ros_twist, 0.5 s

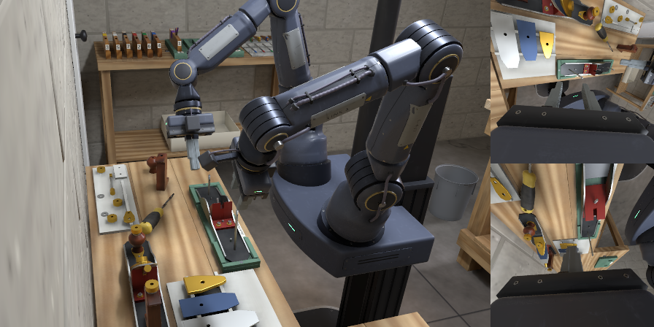R 418 -16 1039, -1 58 -82, -100 0 1, 0. L 383 230 1101, 0 -48 -88, 0 -88 48, 38. Base. Camera 651 1018 1612, -29 -83 -47, -95 30 6

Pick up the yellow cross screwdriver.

right_twist: {linear: {x: 0.102, y: -0.064, z: -0.130}, angular: {x: -0.35, y: 0.12, z: -0.62}}
right_gripper: {position: 0.033}
left_twist: {linear: {x: 0.000, y: 0.000, z: 0.000}, angular: {x: 0.00, y: 0.00, z: 0.00}}
left_gripper: {position: 0.038}
cmd_vel: {linear: {x: 0.000, y: 0.000}, angular: {z: 0.000}}
